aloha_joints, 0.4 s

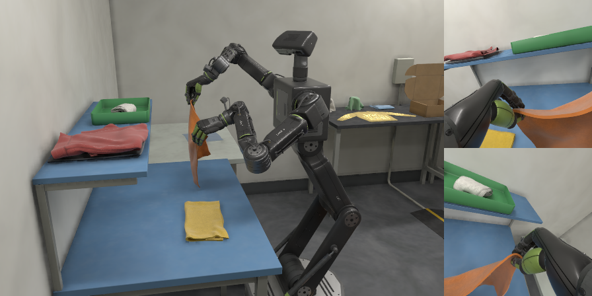R joints 133 39 -111 117 76 -86 111, 490 -164 1206, 22 8 -97, 83 -54 14, 1, tips 15 38 125, 21 55 126, 4 54 125, -12 49 122, -27 51 109. L joints 59 27 -64 128 10 -102 101, 490 42 1087, 45 -33 -83, -86 -41 -30, 1, tips 15 -36 124, 21 -52 126, 4 -53 125, -13 -47 122, -27 -49 109. Torso joints 477. Base. Camera 624 1635 1574, -14 -94 -31, -99 16 -1
[1.038, 0.467, -1.120, 2.242, 0.177, -1.786, 1.763, 0.01, 0.015, -0.036, 0.124, 0.021, -0.052, 0.126, 0.004, -0.053, 0.125, -0.013, -0.047, 0.122, -0.027, -0.049, 0.109, 2.314, 0.675, -1.936, 2.045, 1.323, -1.509, 1.938, 0.02, 0.015, 0.038, 0.125, 0.021, 0.055, 0.126, 0.004, 0.054, 0.125, -0.012, 0.049, 0.122, -0.027, 0.051, 0.109, 0.477, 0.000, 0.000, 0.000]

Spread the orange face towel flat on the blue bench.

[1.108, 0.484, -1.068, 2.265, 0.399, -1.821, 1.596, 0.00, 0.015, -0.039, 0.124, 0.021, -0.050, 0.125, 0.004, -0.053, 0.125, -0.013, -0.047, 0.122, -0.027, -0.049, 0.109, 2.298, 0.827, -1.941, 2.170, 1.279, -1.403, 1.750, 0.00, 0.015, 0.040, 0.124, 0.021, 0.054, 0.125, 0.004, 0.054, 0.125, -0.012, 0.049, 0.122, -0.027, 0.051, 0.109, 0.477, 0.000, 0.000, 0.000]
